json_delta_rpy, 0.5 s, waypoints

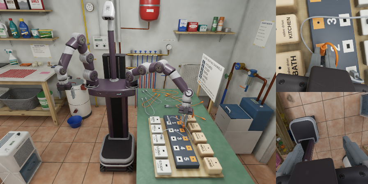R 285 -324 195, 0 0 -100, 0 -100 0, 94. L 479 569 100, 46 -12 -88, -27 -96 -1, 12. Base. Camera 1330 242 823, -88 0 -48, -1 100 1

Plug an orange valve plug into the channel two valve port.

{"right": {"position": {"x": 0.3, "y": 0.3, "z": 0.0}}, "left": {"position": {"x": -4.9, "y": -1.1, "z": -8.3}, "rotation": {"roll": -7.7, "pitch": -17.0, "yaw": 1.1}, "grip": 0.00}, "base": {"forward": -0.1, "left": 0.0, "turn_left": 0.0}}
